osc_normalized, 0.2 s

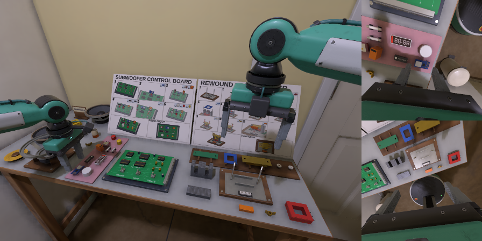R 501 9 246, 0 0 -100, 0 -100 0, 110. L 400 555 56, 0 0 -100, -97 -23 0, 51. Base. Camera 137 37 479, 80 33 -50, 38 -92 0

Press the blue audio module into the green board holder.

[0.000, 0.000, 0.000, 0.000, 0.000, 0.000, -1.00, -0.005, -0.002, -0.043, 0.005, -0.009, -0.060, 0.07, 0.000, 0.000, 0.000]
